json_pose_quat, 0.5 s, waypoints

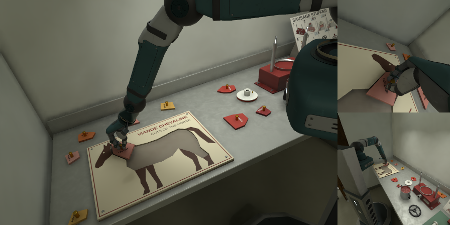R 704 139 49, -2 2 -100, 99 16 -2, 5, tips 15 35 124, 24 53 125, 6 56 124. Base. Camera 132 556 637, 49 -66 -57, -85 -51 -14
{"arm": {"position": [0.704, 0.139, 0.049], "rotation": [0.015, -0.649, -0.761, 0.002], "gripper": 0.005, "thumb": [0.015, 0.035, 0.124], "index": [0.024, 0.053, 0.125], "middle": [0.006, 0.056, 0.124]}, "base": [0.000, 0.000, 0.000]}

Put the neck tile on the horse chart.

{"arm": {"position": [0.707, 0.140, 0.040], "rotation": [0.013, -0.646, -0.763, 0.003], "gripper": 0.002, "thumb": [0.015, 0.037, 0.123], "index": [0.024, 0.053, 0.126], "middle": [0.006, 0.054, 0.124]}}
